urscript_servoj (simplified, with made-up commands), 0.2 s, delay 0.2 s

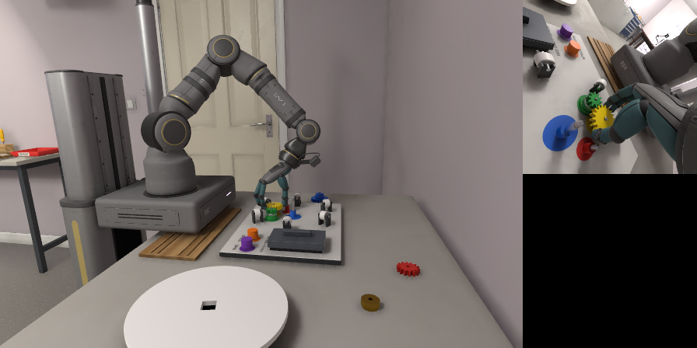R joints -53 37 -39 113 14 76 156, 321 64 44, -2 1 -100, -89 -46 1, 41, tips 13 10 104, 20 61 105, 5 64 105. Torso joints 582. Base. Camera 514 -754 319, -25 94 -22, 97 25 -5
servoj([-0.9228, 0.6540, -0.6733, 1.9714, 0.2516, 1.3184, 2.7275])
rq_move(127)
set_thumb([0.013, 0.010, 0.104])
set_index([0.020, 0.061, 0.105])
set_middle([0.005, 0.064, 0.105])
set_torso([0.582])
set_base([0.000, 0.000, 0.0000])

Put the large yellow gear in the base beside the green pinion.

servoj([-0.9219, 0.6528, -0.6744, 1.9698, 0.2510, 1.3204, 2.7271])
rq_move(109)
set_thumb([0.012, 0.006, 0.104])
set_index([0.020, 0.064, 0.105])
set_middle([0.005, 0.067, 0.105])
